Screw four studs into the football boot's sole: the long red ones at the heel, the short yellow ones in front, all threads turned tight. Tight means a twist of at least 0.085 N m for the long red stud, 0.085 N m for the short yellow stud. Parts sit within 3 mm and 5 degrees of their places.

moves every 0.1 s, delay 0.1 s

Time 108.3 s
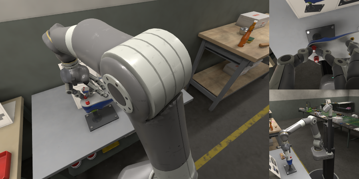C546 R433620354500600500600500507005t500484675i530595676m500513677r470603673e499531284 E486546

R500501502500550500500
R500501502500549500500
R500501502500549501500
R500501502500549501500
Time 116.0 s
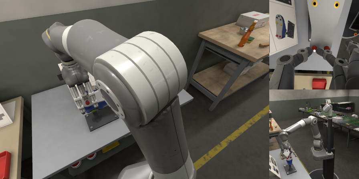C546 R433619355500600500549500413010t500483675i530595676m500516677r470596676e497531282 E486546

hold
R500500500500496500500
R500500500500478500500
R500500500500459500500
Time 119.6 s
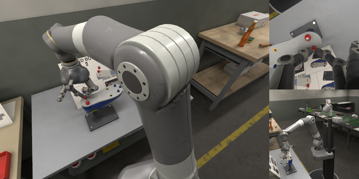C546 R433620355500600500401500513005t500484675i530608670m500513677r470610669e503531288 E486546

R501501500500549500500i500500499r500493504
R501501500500549500500i500501499r500492504
R500501500500549500500
R500501500500549500500r500494503e495500496
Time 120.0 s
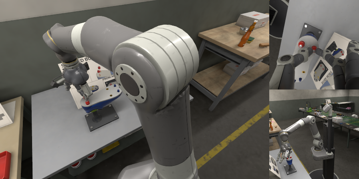C546 R433620355500600500437500577005t500485675i530603673m500513677r470602673e503531287 E486546

R500501500500548500500r500493503
R500501500499549500500
R500501500499549500500
R500501500500549500500
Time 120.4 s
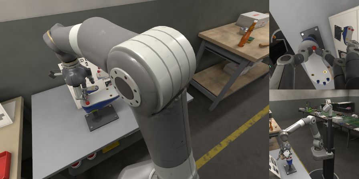C546 R433620355500600500507500600005t500484675i530603673m500513677r470595676e501531286 E486546

R500501500500548500500
R500501500500549500500
R500501500500549500500
R500501500500549500500
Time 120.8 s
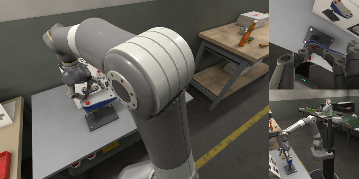C546 R433620355500600500573500568005t500485675i530603673m500513677r470595676e500531285 E486546

R500501501500548500500
R500501501500548500500
R500501501500549500500
R500501501500549500500
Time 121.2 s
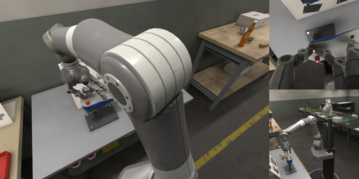C546 R433620355500600500600500500005t500485675i530603673m500513677r470595676e499531284 E486546

R500501501500548500500
R500501501500545500500e495501495
R500501501500540500500
R500501501500536500500
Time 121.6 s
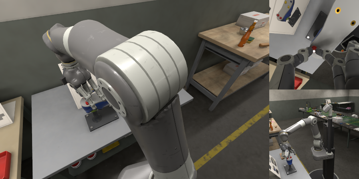C546 R433620355500600500577500436005t500485675i530603673m500513677r470595676e497531282 E486546

R500501501500535500500
R500501501500525500500
R500501501500511500500
hold
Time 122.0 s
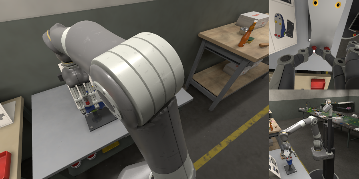C546 R433620355500600499549499413005t500485675i530603673m500513677r470595676e496531282 E486546

hold
R501499501t500518492i500503498m500472486
R501497501t500504498i500501500m500493497
R501493501t500499500m500501500
R500488500t500498500m500502500
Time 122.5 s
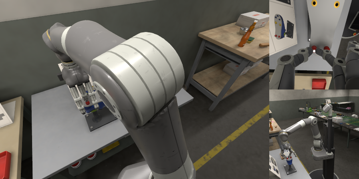C546 R433619355500600499549499413006t500485675i530603673m500514677r470595676e497531281 E486546

R500484500t500496500i500501500m500503500
R500484500t500494501i500508495m500506501r500511495
R500487500t500495501i500512492r500520489
R500490500t500496501i500512491m500504501r500520488
